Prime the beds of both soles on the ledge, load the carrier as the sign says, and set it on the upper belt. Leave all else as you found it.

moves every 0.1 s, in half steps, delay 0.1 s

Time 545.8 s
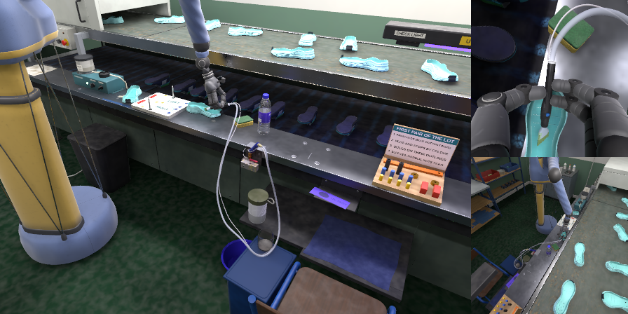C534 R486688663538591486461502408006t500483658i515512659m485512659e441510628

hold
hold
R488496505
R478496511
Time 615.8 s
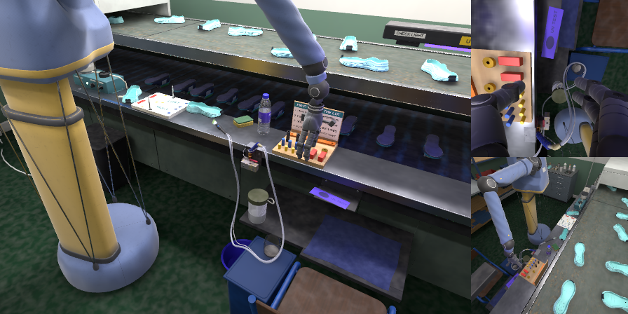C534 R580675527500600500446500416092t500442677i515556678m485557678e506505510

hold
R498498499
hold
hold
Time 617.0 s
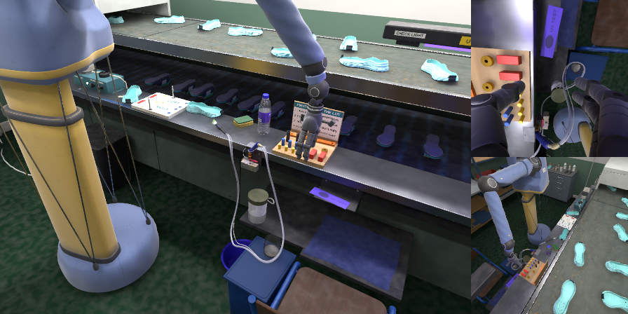C534 R579675527500600500446500416092t500442677i515556678m485557678e506505510

R502472508t500512500i500488500m500488500
R516476534t500512500i500488500m500488500
R530494562t500501500i500499500m500499500
R545516586t500505499i500496499m500496499
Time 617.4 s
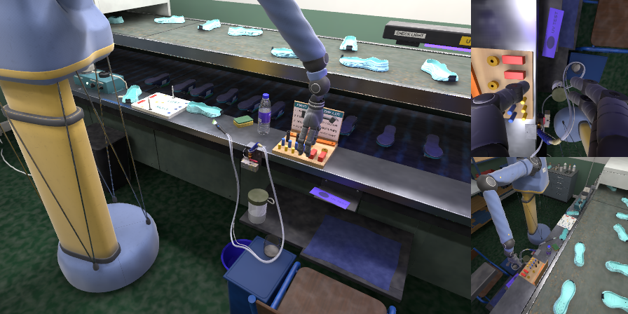C534 R581671530500600500446500416072t500452677i515547678m485547678e506504510

R548534592t500501500i500499500m500499500
R538542577499500497500t500505500i500496500m500496500
R526540553t500501500
R512530525t500503500i500498500m500498500
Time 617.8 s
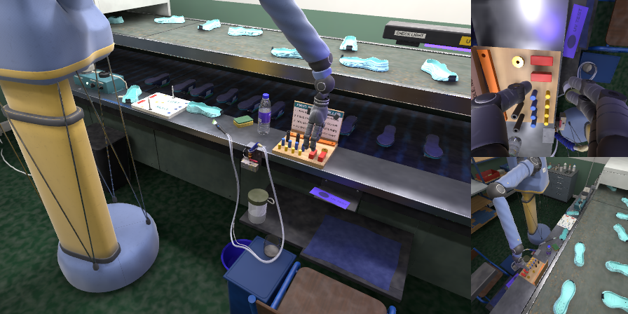C534 R591678547499600500446500416067t500455676i515544678m485545678e512514524

R501520507t500499500
R496508498t500499500
Rt500499500
hold
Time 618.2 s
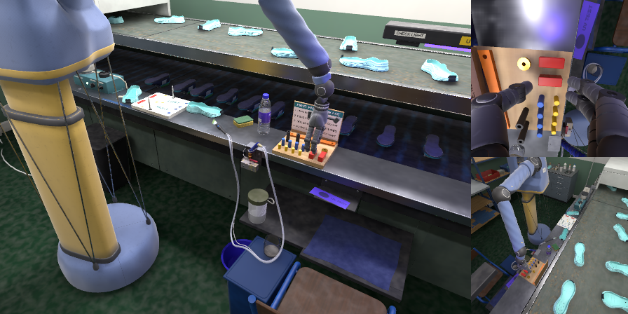C534 R593684550500600500446500416064t500456676i515543678m485543678e514518529

hold
hold
hold
hold
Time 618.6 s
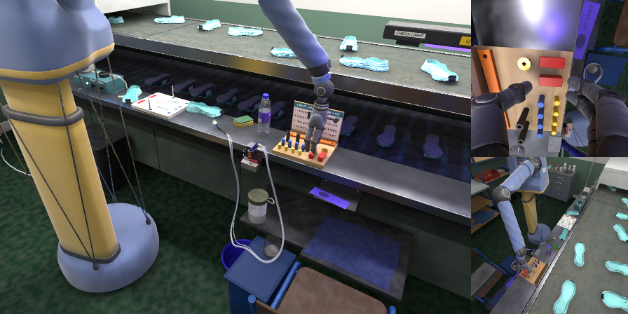C534 R593684551501600500446500416065t500456676i515543678m485543678e514518529

hold
hold
hold
hold
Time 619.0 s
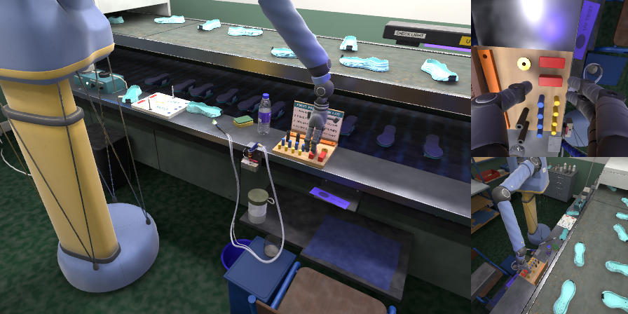C534 R593684551501600500446500416065t500456676i515543678m485543678e514518529

R496508498
R496520498
R496530498502500501500
R497534496e511534547
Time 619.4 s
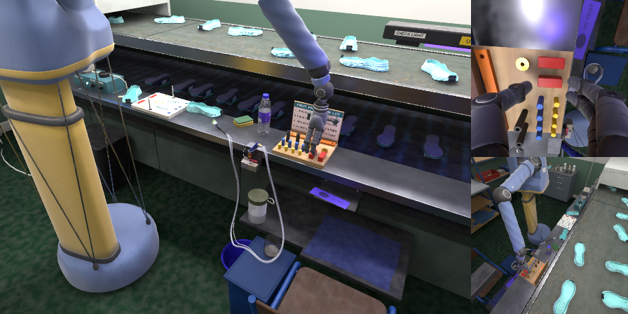C534 R592686550500600500446500416064t500456676i515543678m485543678e514519531

R496528498e509532541
R499514502
R496504498
R496496498500502500500
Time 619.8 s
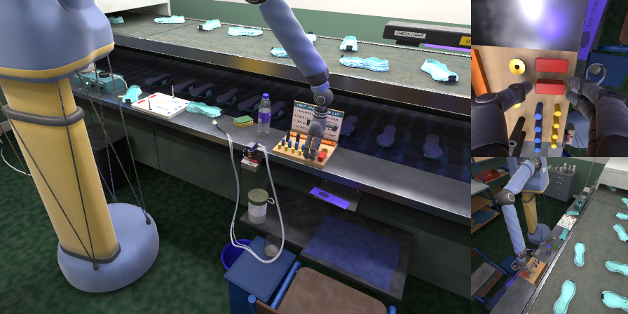C534 R593693550500600501446500416064t500456676i515543678m485543678e515523536

hold
hold
hold
hold
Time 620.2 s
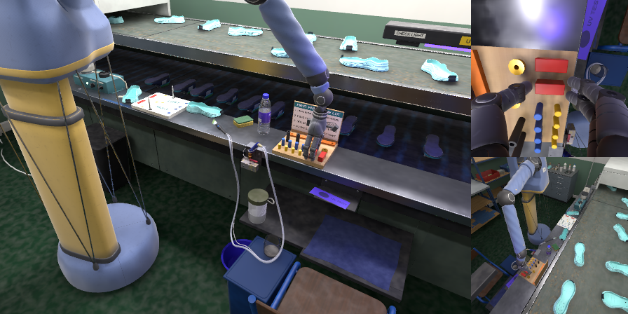C534 R592693550500600501446500416064t500456676i515543678m485543678e515523536

R496496498
hold
hold
hold
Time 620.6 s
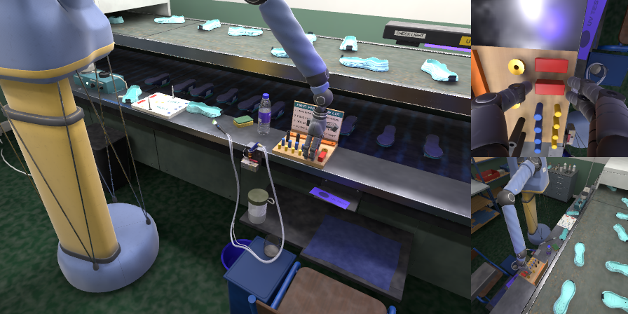C534 R592693550500600501446500416064t500456676i515543678m485543678e515523536

Rt500505500i500495500m500495500
hold
Rt500505500i500495500m500495500
Rt500505500i500495500m500495500
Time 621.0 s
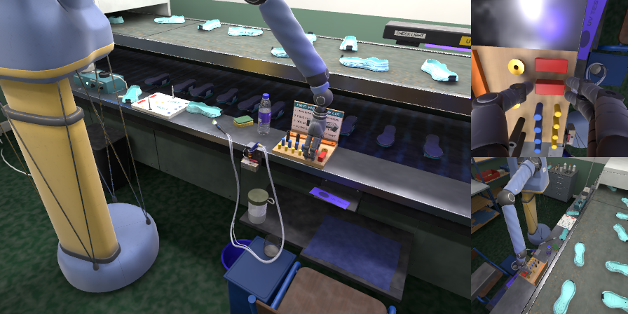C534 R592693550500600501446500416058t500459677i515540678m485540678e515523536

Rt500505500i500495500m500495500
Rt500505500i500495500m500495500
Rt500499500i500500499m500495500
Rt500503499i500498499m500498499
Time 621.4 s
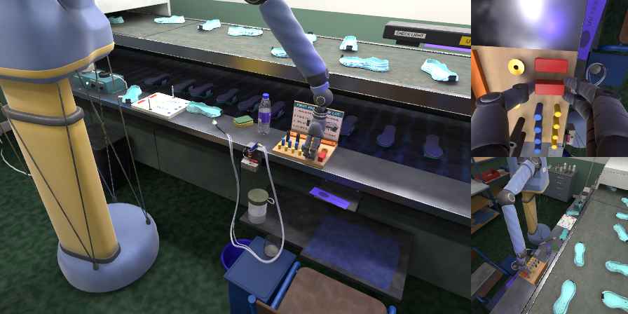C534 R592693550500600500446500416050t500463677i515536678m485535678e515523536

Rt500507498i500495499m500496499
Rt500512497i500492498m500494498
R498488499i500492499
R498476499t500510498m500493499
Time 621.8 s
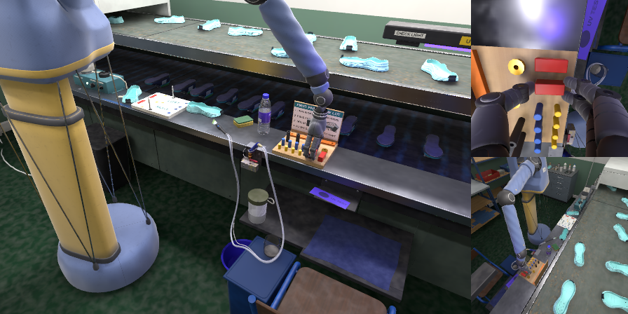C534 R592693550500600501446500416049t500464676i515536678m485535678e515523536

R498450499i500492499
R498422499
R478410502
R440420511
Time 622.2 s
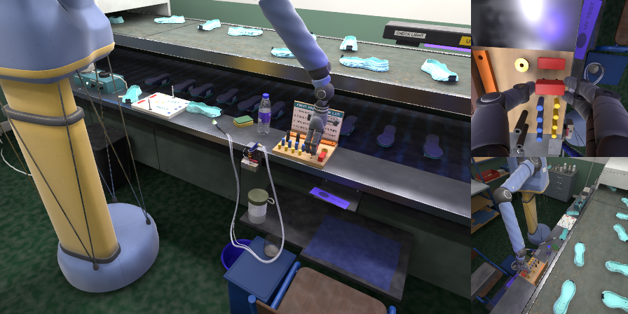C534 R593684550500600500446500416048t500464676i515536678m485535678e514518529

R403444523
R382472534
R370492543e482484461
R369498549
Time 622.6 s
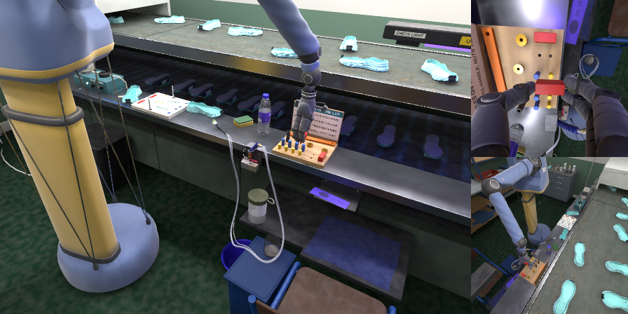C534 R575672555501600500446501416048t500464676i515536678m485534678e508506514

R372498556
R374498557
R377498563e503506504
R380496567e506512510
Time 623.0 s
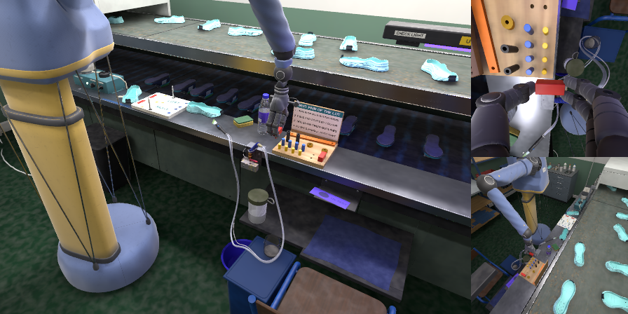C534 R549672566501600500446501416048t500464676i515536678m485534678e505503508

R381496572e510514519
R382498570e514518528
R384496571e515522531
R383494573e518526537
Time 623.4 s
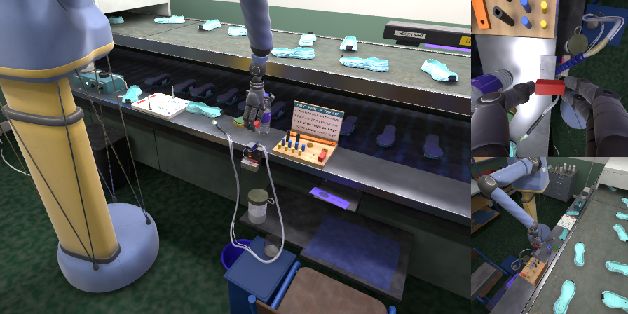C534 R524672581500600500446500416048t500464676i515536678m485534678e506505510

R385496574
R390496581
R395498584
R404496593
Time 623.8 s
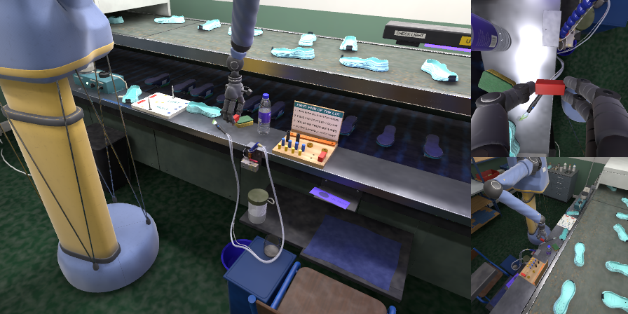C534 R501672598500600501446501416048t500464676i515536678m485534678e510511520

R412496603
R420496609
R428496616
R435496620499498502500
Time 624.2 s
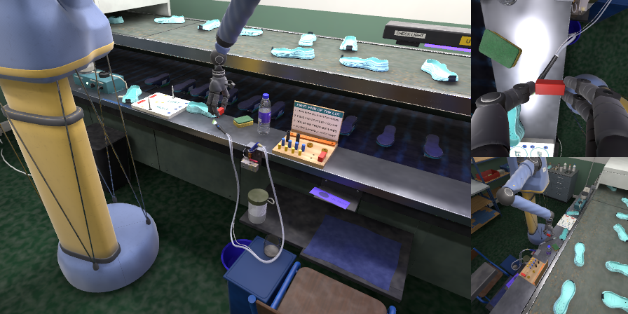C534 R483672619500600501446501416048t500464676i515536678m485534678e516521539

R437496621e511544631
R433496616
R422494610
R410496599
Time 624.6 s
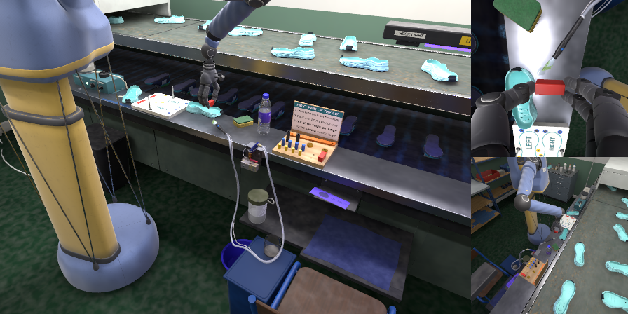C534 R469672645499600500446500416048t500464676i515536678m485534678e519530567

R402496593501500498500
R396496587e477536631
R393496583e469532633
R393496583
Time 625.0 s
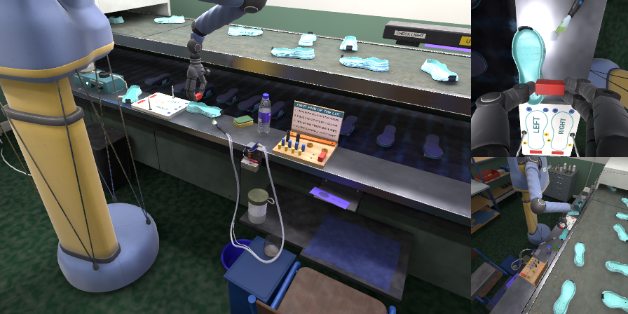C534 R450672666500600500446500416048t500464676i515536678m485534678e516539595

R392496582
R391496580
R392496582e440528622
R392496582e434522621
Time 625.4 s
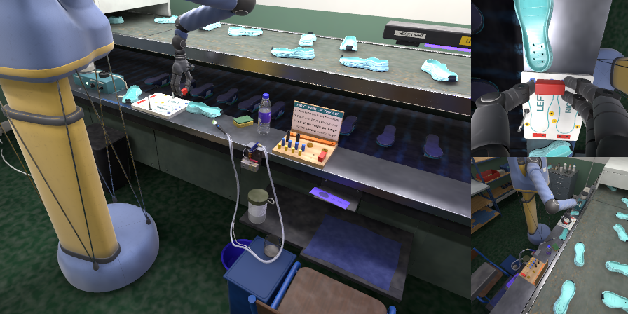C534 R428672684500600500446500416048t500464676i515536678m485534678e506547623

R392498582e428522616
R392502582e423524608
R392508582e416516609
R394516582e409496614
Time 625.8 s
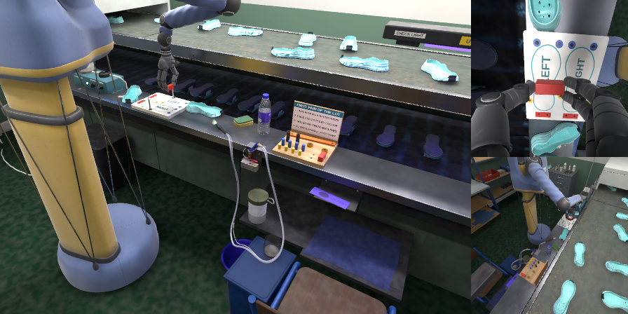C534 R405672702500600500446500416048t500464676i515536678m485534678e491551649

R399522577e409500601
R404524573e413516580
R421530557e427528556
R444536540
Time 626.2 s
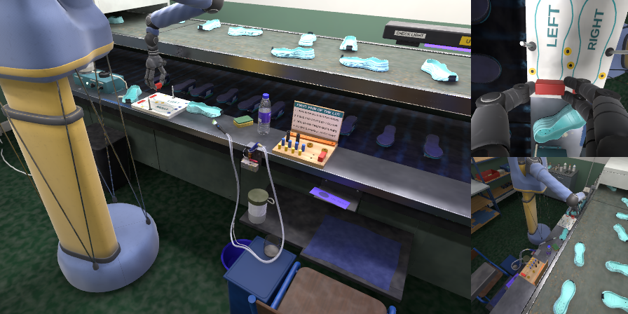C534 R384677720500600500446500416048t500464676i515536678m485534678e471553671

R467538523
R486530508
R495516502
R498506499
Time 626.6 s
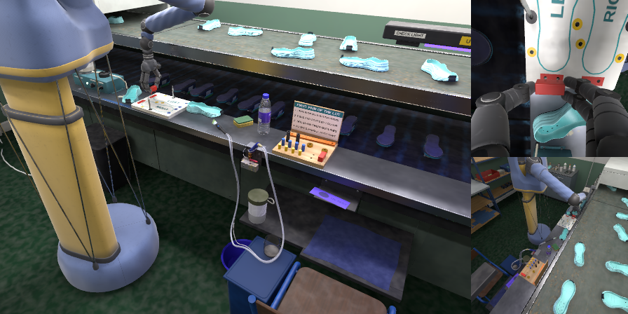C534 R376685726500600500446500416048t500464676i515536678m485534678e462558676

hold
hold
hold
hold
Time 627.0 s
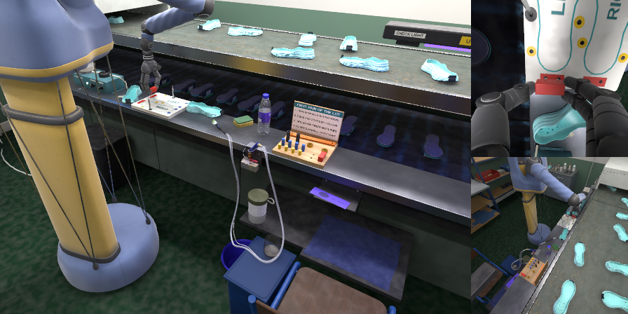C534 R376686726500600501446500416048t500464676i515536678m485534678e462559676

hold
hold
R499498497
hold
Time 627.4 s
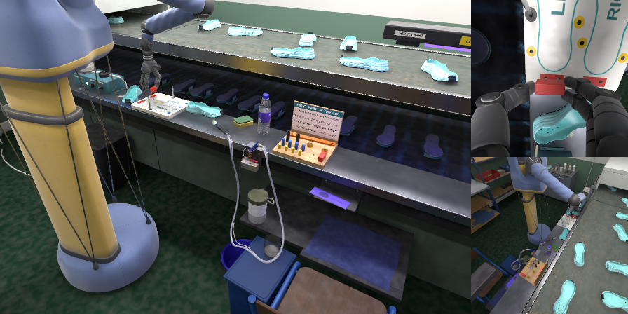C534 R376686726500600501446500416048t500464676i515536678m485534678e462559676

hold
R498498499
hold
hold
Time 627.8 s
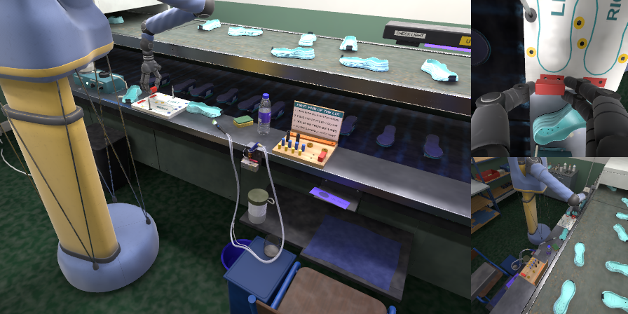C534 R376686726500600501446500416048t500464676i515536678m485534678e462559676

R497504496498502499500t500509498i500491498m500492498
R498510492498506499500
R496512491
R498508495
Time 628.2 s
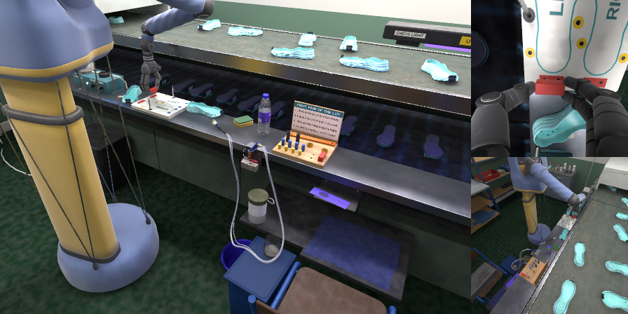C534 R376687725500600500445500417048t500464676i515535678m485534678e461560676

R498504499
hold
hold
hold
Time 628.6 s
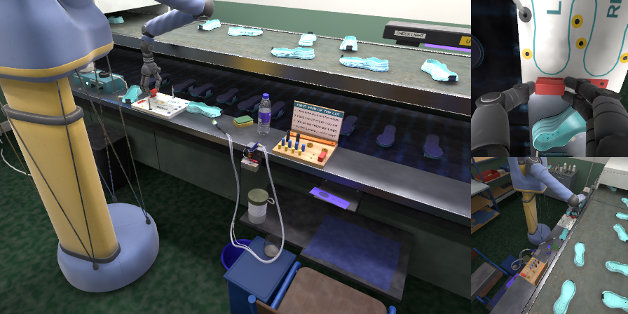C534 R376689725500600500444500417048t500464676i515535678m485534678e461561676

hold
hold
hold
R496496498
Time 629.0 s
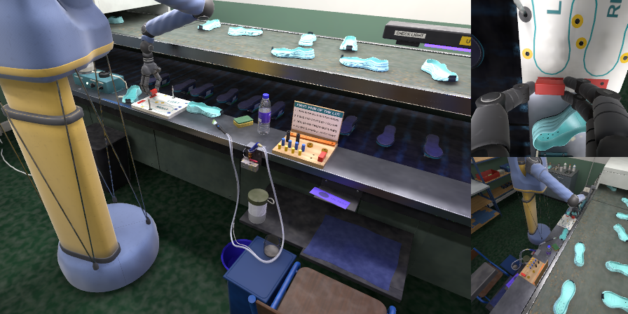C534 R376689725500600500444500417048t500464676i515535678m485534678e461561676

R496496498500502500500
hold
hold
R496500498
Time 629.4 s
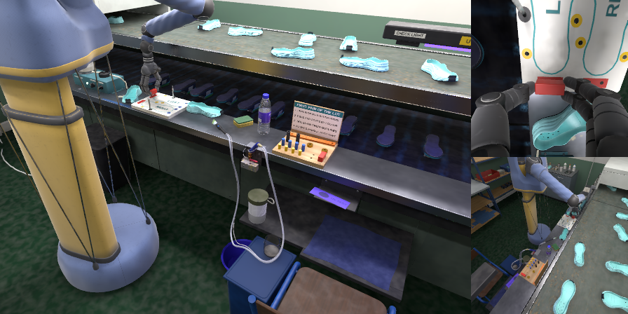C534 R376689725500600500444500417048t500464676i515535678m485534678e461561676

R496502498
R498502499
R498500499
R498502499
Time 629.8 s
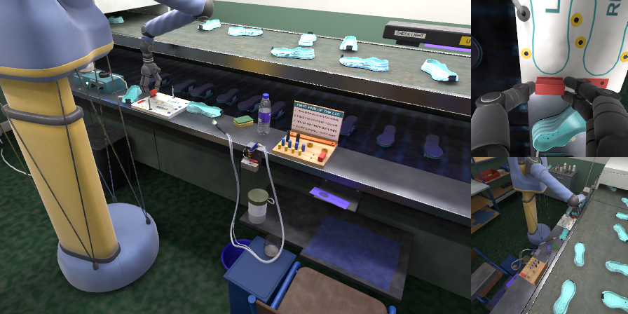C534 R376690725500600500444500417048t500464676i515535678m485534678e461561676

R498502499
R498502499
R498504499
R498506499
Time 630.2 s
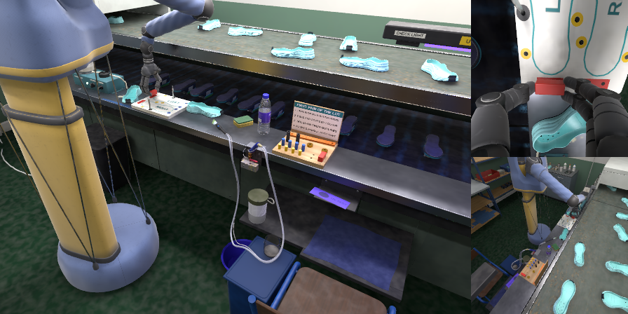C534 R376690725500600500444500417048t500464676i515535678m485534678e461562675

R498508499
R498508499
R498506499
R498504499
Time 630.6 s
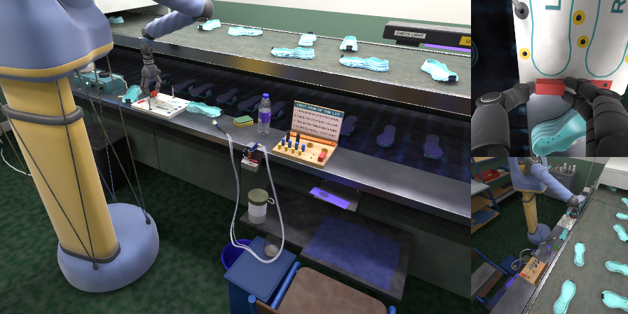C534 R376692725500600500444500417048t500464676i515535678m485534678e460563675

hold
hold
R498498499
hold
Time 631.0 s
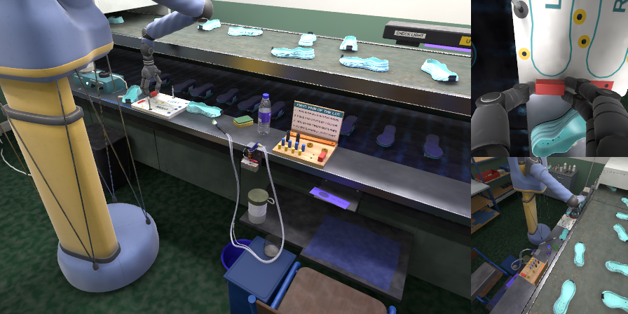C534 R376693725500600500444500417048t500464676i515535678m485534678e460563675

hold
hold
hold
hold
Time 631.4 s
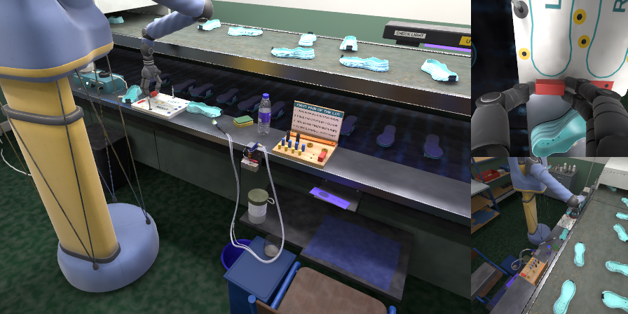C534 R376693725500600500444500417048t500464676i515535678m485534678e460563675

Rt500504499i500496499m500496499
Rt500501500i500499500m500499500
Rt500498500i500501500m500501500
Rt500497500i500503500m500503500
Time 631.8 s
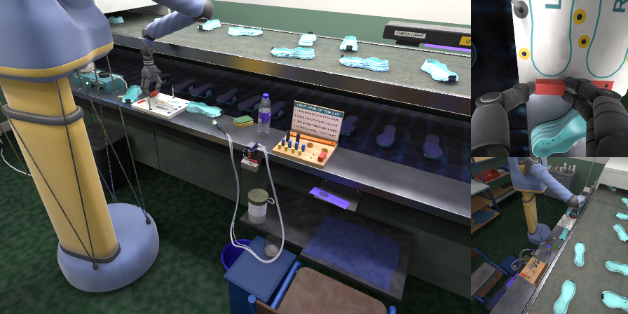C534 R376693725500600500444500417049t500464676i515536678m485535678e460563675

Rt500496500i500504500m500504500
Rt500494500i500506500m500507500
Ri500504500
hold
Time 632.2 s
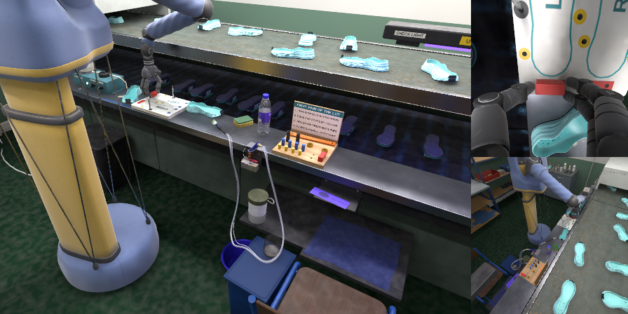C534 R376693725500600500443500418058t500459676i515540678m485539678e460563675

Rm500501500
hold
R496492498
R496484498
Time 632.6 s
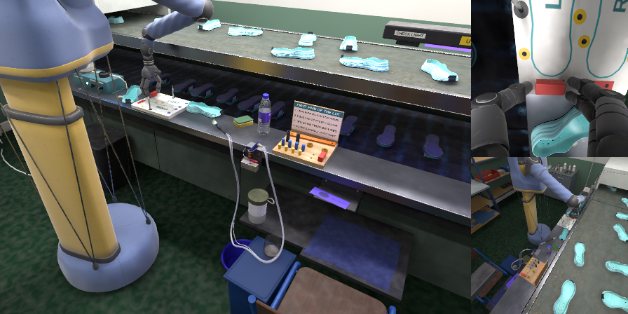C534 R376693725500600500443500418063t500457676i515542678m485542678e460563675

R498474499
R498468499
R498468499
R497476501
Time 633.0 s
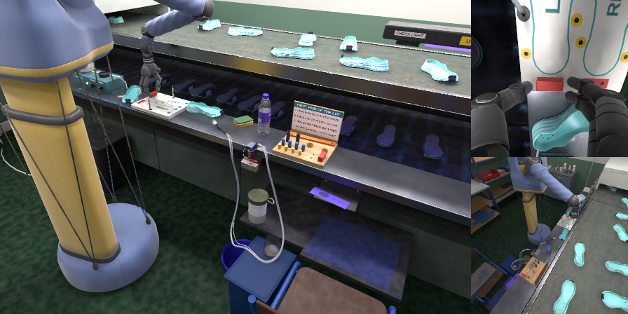C534 R376689725500600500443500417063t500456676i515542678m485542678e461561675

R497484501
hold
hold
hold
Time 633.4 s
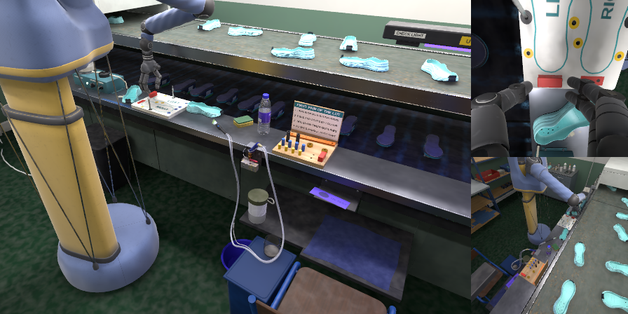C534 R376685725500600500443500418063t500456676i515542678m485542678e462560676

R499486497t500508500i500492500m500492500
R503472490500502500500t500512500i500488500m500488500
R514462469500510500500t500512500i500488500m500488500
R527460442500518500500t500511500i500488500m500488500
